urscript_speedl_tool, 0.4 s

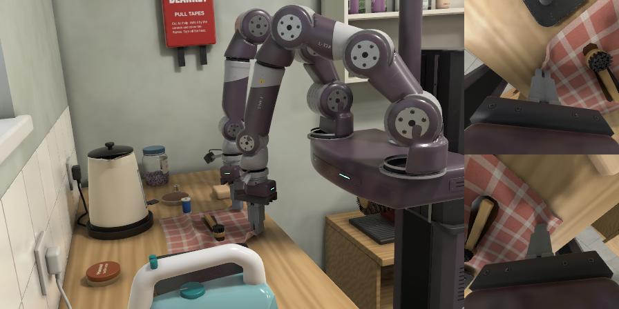R -14 453 1204, 1 100 0, 41 -1 91, 0. L 32 453 1036, -1 100 0, -83 0 56, 3. Base. Camera 478, -2 25 97, 100 7 0

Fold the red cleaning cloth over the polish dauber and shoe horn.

speedl(in_tool([0.002, 0.008, -0.008, 0.00, 0.00, 0.00]), a=5) # right
rq_move(190) # right
speedl(in_tool([0.000, 0.000, 0.000, 0.00, 0.00, 0.00]), a=5) # left
rq_move(240) # left
set_base([0.000, 0.000, 0.000])
